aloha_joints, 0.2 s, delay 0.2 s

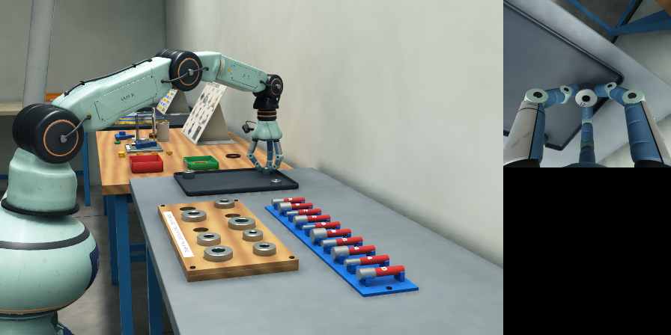R joints -30 56 42 -5 74 30, 578 334 13, 0 -1 -100, 100 1 0, 27, tips 0 -23 145, 18 10 144, -18 11 145. Torso joints 243. Base. Camera 53 -1337 380, 27 94 -20, 96 -27 0
[-0.517, 0.977, 0.730, -0.090, 1.293, 0.528, 0.19, 0.000, -0.023, 0.145, 0.018, 0.010, 0.144, -0.018, 0.011, 0.145, 0.243, 0.000, 0.000, 0.000]

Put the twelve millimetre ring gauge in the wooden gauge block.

[-0.510, 0.888, 0.804, -0.088, 1.307, 0.520, 0.09, 0.000, -0.001, 0.134, -0.008, -0.004, 0.127, 0.008, -0.005, 0.127, 0.243, 0.000, 0.000, 0.000]
